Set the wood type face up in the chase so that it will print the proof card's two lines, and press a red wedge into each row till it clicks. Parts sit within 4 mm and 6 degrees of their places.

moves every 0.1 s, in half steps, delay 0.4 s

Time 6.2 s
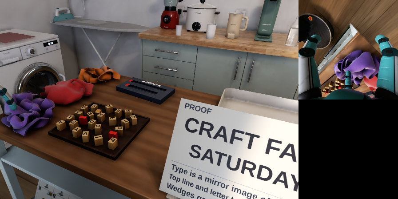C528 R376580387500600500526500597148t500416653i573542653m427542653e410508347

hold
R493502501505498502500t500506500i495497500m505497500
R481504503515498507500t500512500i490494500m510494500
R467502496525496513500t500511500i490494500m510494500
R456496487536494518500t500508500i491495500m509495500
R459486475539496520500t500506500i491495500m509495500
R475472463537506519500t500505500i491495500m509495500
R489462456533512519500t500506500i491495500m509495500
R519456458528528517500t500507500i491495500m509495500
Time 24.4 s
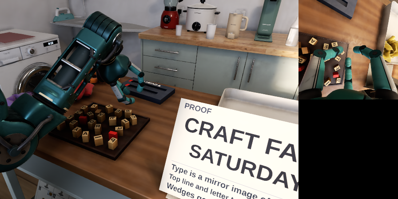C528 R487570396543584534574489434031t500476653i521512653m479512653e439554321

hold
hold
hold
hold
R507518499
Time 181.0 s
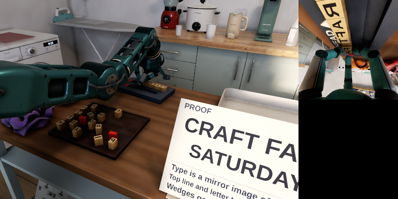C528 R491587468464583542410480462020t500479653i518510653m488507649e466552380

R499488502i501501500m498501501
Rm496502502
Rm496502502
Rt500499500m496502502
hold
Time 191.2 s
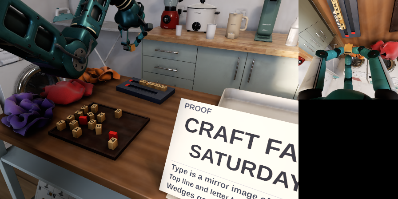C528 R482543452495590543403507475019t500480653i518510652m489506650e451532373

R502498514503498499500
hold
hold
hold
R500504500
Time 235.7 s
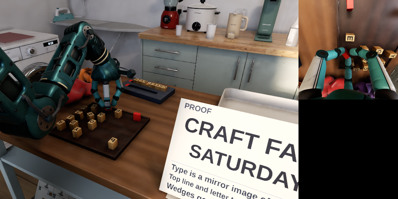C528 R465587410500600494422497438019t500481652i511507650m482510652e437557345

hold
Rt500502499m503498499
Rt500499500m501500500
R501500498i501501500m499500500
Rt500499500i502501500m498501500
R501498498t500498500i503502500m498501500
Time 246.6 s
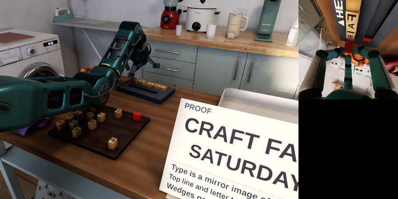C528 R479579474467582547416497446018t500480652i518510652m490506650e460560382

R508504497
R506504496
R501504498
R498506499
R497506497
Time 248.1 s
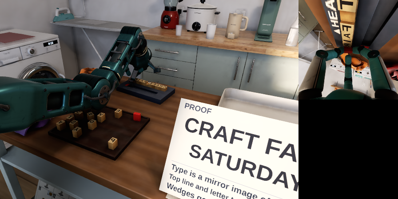C528 R480585473467584543416494447017t500480652i517510652m490506650e460560382

R500504500
hold
hold
Rt500507497i492495496m502499498
R500504500t500515493i482489490m512493493
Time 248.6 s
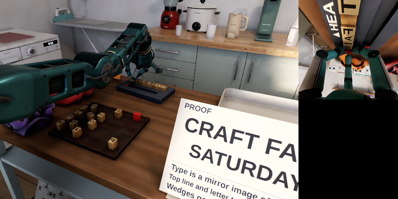C528 R481587474461586534417483447017t500480652i517510652m490506650e462547386

R500506500t500523487i473484481m521488484
R500510500t500524486i471483479m519489485
R500516500t500524486i471483479m512493491
R500522500i471483479m509495494
R501530498i471482479
R501534498
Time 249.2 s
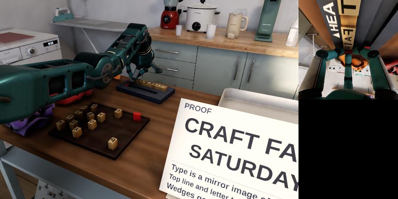C528 R481587474462586534417484447010t500482652i516509652m498501644e462547385

R503534499m512493492
R503534499
hold
hold
R503524499
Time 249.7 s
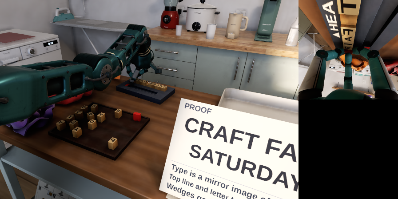C528 R481587474462585536416485447009t500482651i516509651m499501643e462548385

R501514498
R501508498
R501504498
R501502498
R501500498
hold
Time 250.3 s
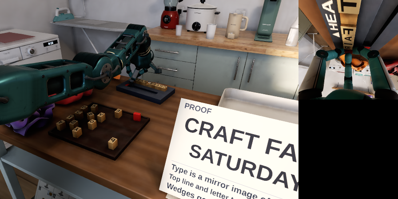C528 R480587474462585535417484447008t500482651i516509651m499500643e462548386

hold
R501502498t500513494i484491491m506496495
R501504498t500501500i499500500m501500500
Rt500499500i501500500m499500500
Rt500499500i501501500m498501501
Rt500499499m498501500
R499502497t500498499i502501500m497502501
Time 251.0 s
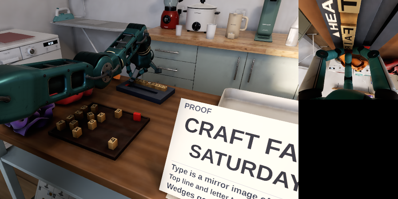C528 R480587474461586534417483447009t500481652i517510652m500500644e462547386

R499500497i503502500m496502501
R500496500t500499499i502501500m496502501
R499490502i500500499
R500484500i499499499m499500500
R500488500i499500500m501500500
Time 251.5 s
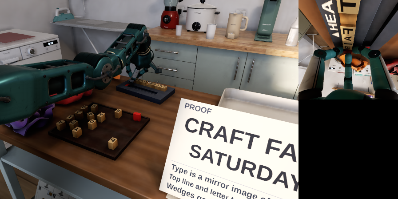C528 R480587474461586534417484447014t500477652i518511652m498501643e462548386

Rt500501500
Rt500501501i501500501m492505504
Rt500500501m488507506
Rt500499501i501501501m488507506
R500494500m491505504
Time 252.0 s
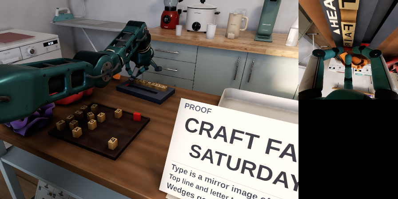C528 R480585474462586534417484447018t500476651i519511651m495503644e462547386

R500484500e500484500
R500474500m497502502e500472500
R500464500m498501501e500462500
R499456497e500458500
R500444500e502450501
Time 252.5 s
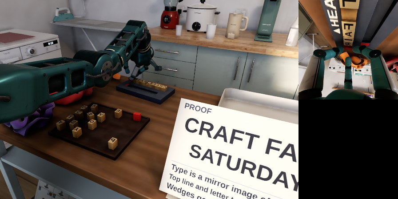C528 R480584474461586534417484447029t500476652i521512653m482511651e462546386

R500452500e500454500
R500456500e500456500
R500460500e500458500
R500460500e500458500
R500458500e500456500
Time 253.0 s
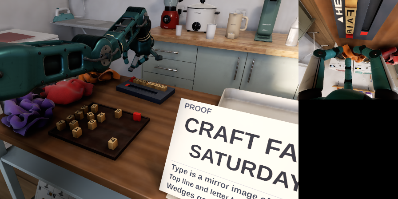C528 R480572474462586534417484447031t500476652i521512653m479512652e462536386

R500458500e500456500
R500458500e500456500
R500458500e500456500
R500456500e500456500
R500456500e500458500
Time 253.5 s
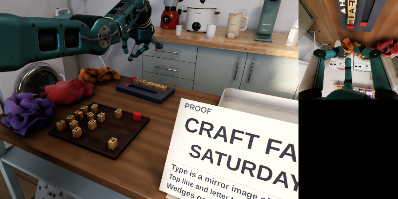C528 R480561474462586534417484447031t500476652i521512653m479512652e462524386

R500462500e500462500
R500464500e500462500
R500462500e500460500
R500460500e500460500
R498462499e500462500
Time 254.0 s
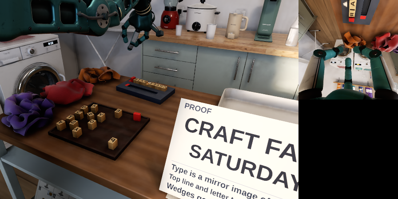C528 R480549474462586534417484447031t500476652i521512653m479512652e462513386

R498462499e500460500
R500464500e501460498
R500472500e501466498
R501484498
hold
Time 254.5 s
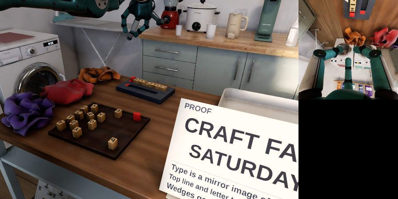C528 R480539474461586534417483447031t500476652i521512653m479512652e462503386

hold
hold
hold
hold
R495502491
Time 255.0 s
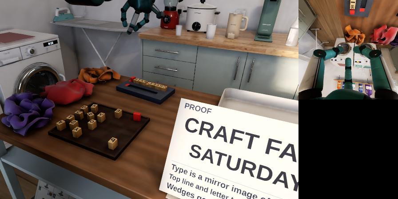C528 R480535474461586534417483447031t500476652i521512653m479512652e462496386

R490508478
R481518459498498499500
R473526438496496500500
R464536418496494500500
R458544402496492500500
R455550394494492499500
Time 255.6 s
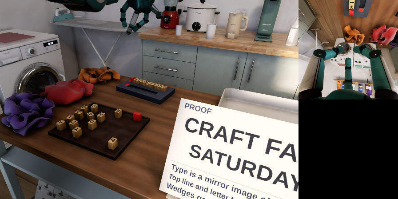C528 R479535472462586534416484447031t500476652i521512653m479512652e461501385

R455552394494492499500
R453552395493492501500
R453552395493492501500
R454552396494492499500
R454554396494492499500
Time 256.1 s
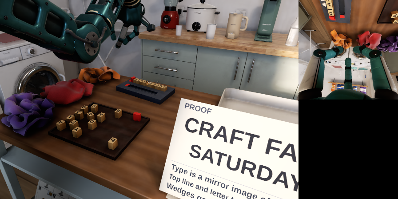C528 R470544450461587530419483444031t500476652i521512653m479512652e456529373

R454554396494494499500
R454554396494494499500
R456554397494492499500
R457554400494492499500
R461548410494494499500
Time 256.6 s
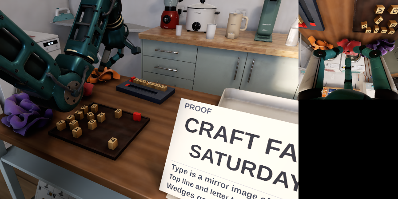C528 R458558423461589524422482441031t500476652i521512653m479512652e448549355

R466542424496494500500
R475534443496496500500
R483528460
R492520479497498501500
R496512494
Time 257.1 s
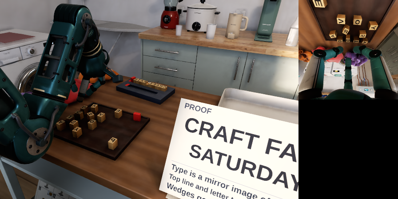C528 R447571396461590518425480437031t500476652i521512653m479512652e438562331

R500506500
hold
R502502501
hold
hold
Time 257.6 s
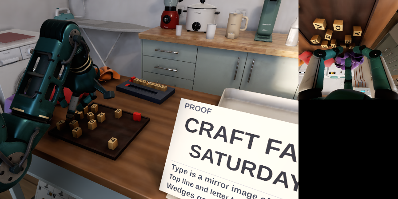C528 R443577387461591516426479436031t500476652i521512653m479512652e433564320

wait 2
R489516504
R481530507
R482536505
R490534502
R497530501
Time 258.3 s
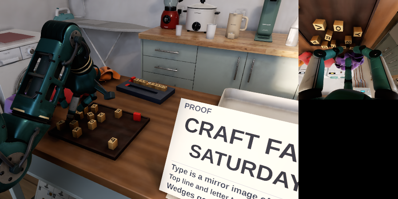C528 R443578387460591516426479436031t500476652i521512653m479512652e433564320

R500522500
R500514500
R500510500
R500506500
hold
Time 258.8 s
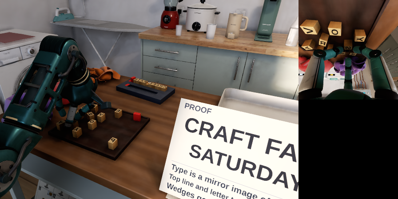C528 R440587388460591515426478436031t500476652i521512653m479512652e431565315

hold
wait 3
R501500498
hold
R500500500
hold
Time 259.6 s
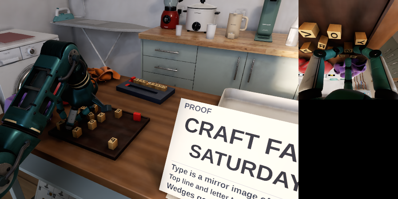C528 R440588388460591515426479436031t500476652i521512653m479512652e430565314

hold
R500500500t500505500i495497500m504498500
hold
Rt500505500i495497500m504498500
Rt500501499i497499498m501499499
Rt500504498i493496497m504498498
Rt500505497i493496496m505497497
R500498500t500506498
R500492500m502499499
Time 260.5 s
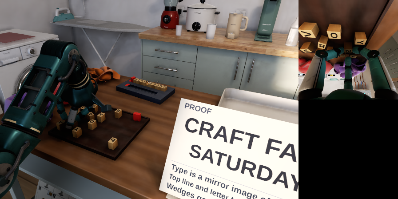C528 R440588388460591515426479436024t500479653i518510653m483510652e430565314

R500478500
R500462500t500505498
R509452509
R524448524503502499500
R548456545503504499500
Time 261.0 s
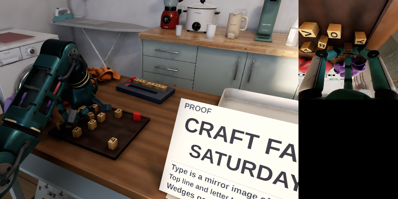C528 R440588388460591515426479436019t500480652i517510652m487507649e430565314

R574472569505506498500
R590486582506508496500
R597494587508508497500
R597496587509510495500
R597498587509510495500
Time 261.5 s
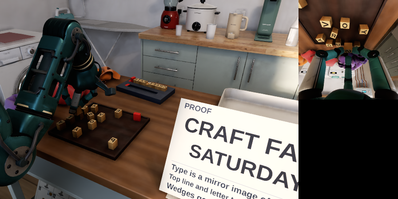C528 R445576393461591517425480437019t500480652i517510652m487507649e435563325

R596500589509510495500
R596502589510510493500
R596506589510510493500
R597510587510510493500
R590512582509508495500
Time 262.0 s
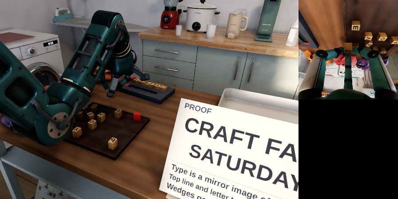C528 R470574415465590525420486441019t500480652i517510652m487507649e448556343

R581516574507508494500
R559526555507506494500
R527540528504504495500
R507540508
R498526499
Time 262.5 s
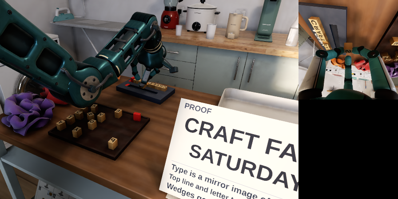C528 R495575438470589534416492447019t500480652i517510652m487507649e462542357

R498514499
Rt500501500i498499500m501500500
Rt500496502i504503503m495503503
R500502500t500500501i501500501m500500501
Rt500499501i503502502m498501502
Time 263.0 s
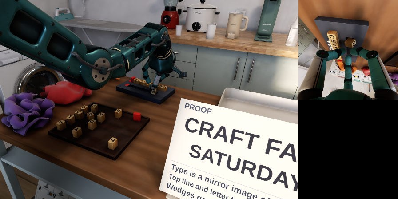C528 R503582446473589537414495449013t500484651i512507650m487507649e465536362

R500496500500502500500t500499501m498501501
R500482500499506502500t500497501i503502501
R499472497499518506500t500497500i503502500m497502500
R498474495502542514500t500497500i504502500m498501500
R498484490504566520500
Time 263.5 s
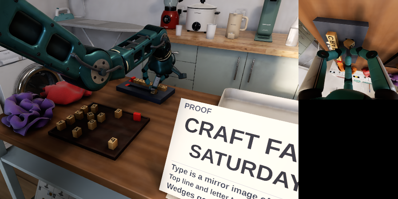C528 R503583446473589537414495449015t500483652i513508651m486508651e465536361

R497488488509584524500
R498490486515594526500
R496494485522600523500
R496496485525598518500
R494500484526590511500
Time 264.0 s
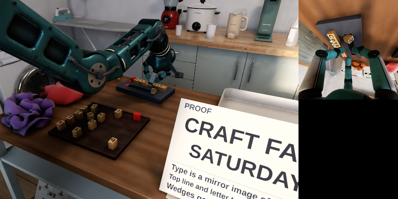C528 R502578445478586546404488476024t500479652i518510652m482510652e463539360

R494502489524576506500
R495506491516556503500
R498508495511538500500
R499510497
R500510500502504501500
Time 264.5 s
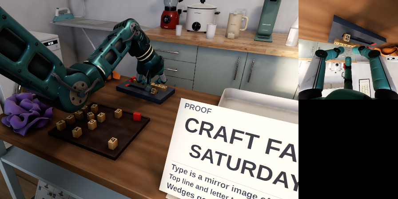C528 R503576441513573567420467551025t500479652i518511652m482510652e452547355

hold
R500504500
R499502502500500500500
hold
hold
